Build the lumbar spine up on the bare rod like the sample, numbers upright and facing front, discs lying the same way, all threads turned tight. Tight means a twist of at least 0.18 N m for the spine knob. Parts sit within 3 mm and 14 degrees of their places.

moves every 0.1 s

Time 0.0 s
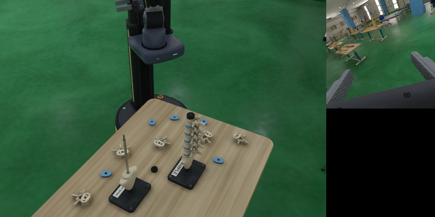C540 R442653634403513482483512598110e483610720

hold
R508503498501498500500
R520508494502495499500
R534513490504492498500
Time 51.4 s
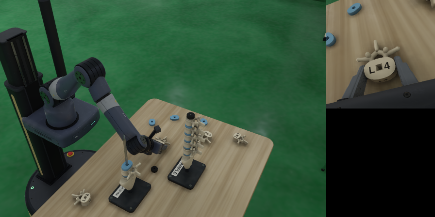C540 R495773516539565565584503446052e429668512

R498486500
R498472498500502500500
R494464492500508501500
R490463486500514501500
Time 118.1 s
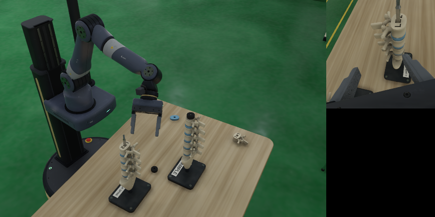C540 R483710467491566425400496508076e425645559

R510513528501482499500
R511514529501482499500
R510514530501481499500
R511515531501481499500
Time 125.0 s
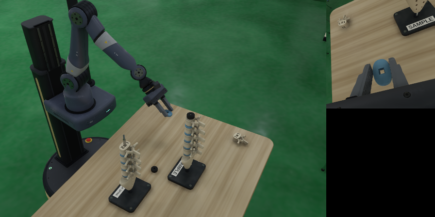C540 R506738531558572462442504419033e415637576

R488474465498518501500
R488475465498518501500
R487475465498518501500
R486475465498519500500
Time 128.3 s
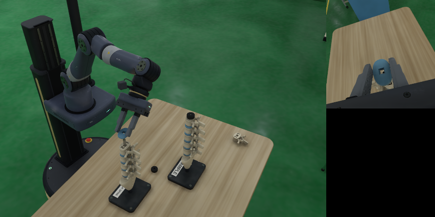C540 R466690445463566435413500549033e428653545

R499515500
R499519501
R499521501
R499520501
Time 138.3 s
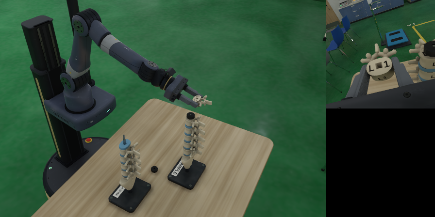C540 R534694495584535459456503410043e419641564

R460475471499499501500
R460479470500500502500
R459483468501501503500
R458487466501502504500
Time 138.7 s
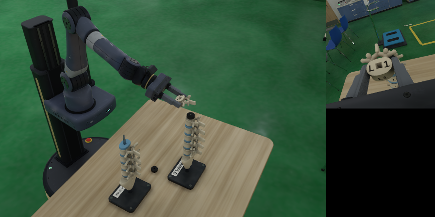C540 R516684481584537460456502410043e410638564

R457492465501502504500
R458495464502502504500
R458497464503502504500
R458501464503502505500
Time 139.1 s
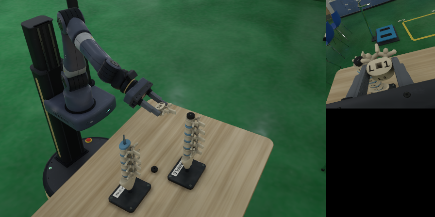C540 R498682466580544459454502411043e405638560

R458503463502502505500
R459504463502501504500
R458507464503501503500
R458508465502502503500
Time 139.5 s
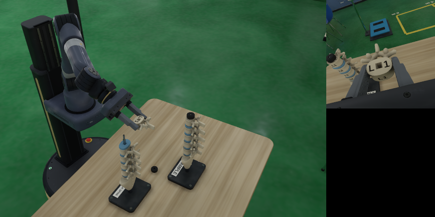C540 R480684449576550460452503412043e403641551

R463508471502502504500
R471508478502502503500
R482505487501502502500
hold
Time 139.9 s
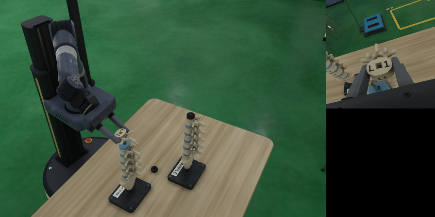C540 R467688439573554459449503414043e401643545

R499499500
R500499501
hold
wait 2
R500500502
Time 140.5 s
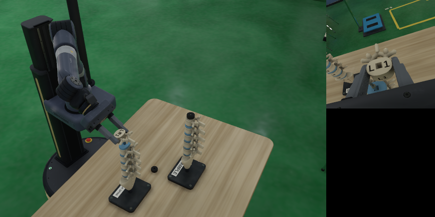C540 R467688439573555459449503414043e401643545

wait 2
R500499501
hold
R500499504
R502499514
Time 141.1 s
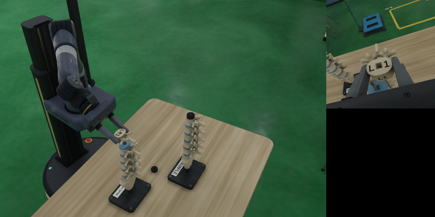C540 R467688440573555459449503414043e401643545

R503501521
R503505519
R502509511
R501512504
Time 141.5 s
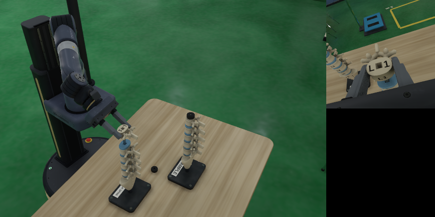C540 R468690447573555458449502414043e400640551

R499514501
R499517500
R499518501
R499516501
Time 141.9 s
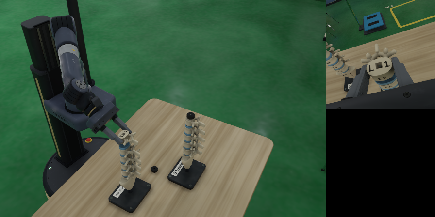C540 R468697447573554458449502414043e400641550

R499513501
hold
R499501501
R499500501
hold
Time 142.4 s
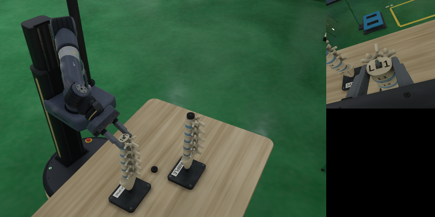C540 R468701447573554458449502414043e401641549

R499500501500500500514
hold
hold
hold
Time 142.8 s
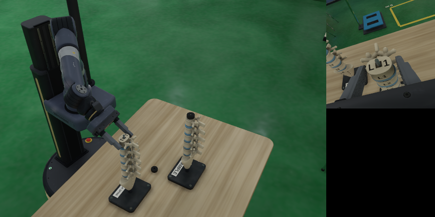C540 R468701447573555458449502414057e401641549

hold
hold
R491492506
R482487511
R481492514499502499500
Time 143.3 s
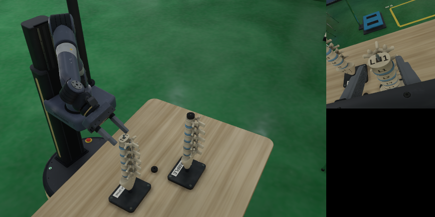C540 R463697450573554458449502414057e399640552

R486504514498505499500
R495518515496510499500
R503530517495514498495
R507536517495517500500
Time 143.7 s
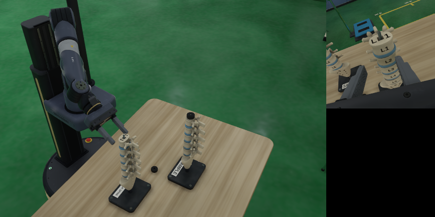C540 R462707457566549443435499424052e398637560

R507536515497518502500
R507533513500516504500
R506530512502515506500
R506522509503511505500
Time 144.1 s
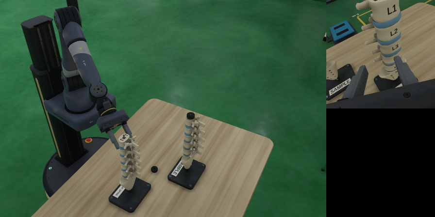C540 R466720463547553430420493441052e402637562

R505515506503506503500
R504513505504504503500
R504511505504504503500e506501497
R505509504504503503500e504506501
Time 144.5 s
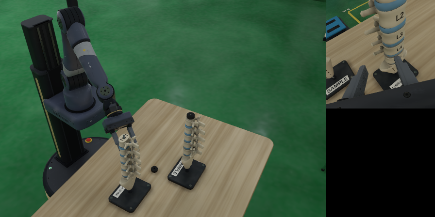C540 R467726464540559429416492446052e406637560

R505512506505504503500
R510515508508505504500
R515525510512506507500
R517528512515506508500
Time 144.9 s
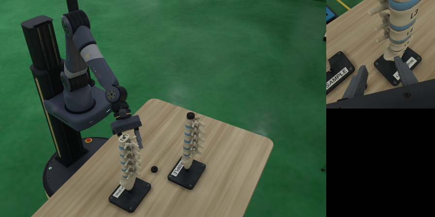C540 R473734468528571436413492452052e411640558

R517528512516505508500
R515526511517503507500
R513525510518502507500
R512522509517502507500
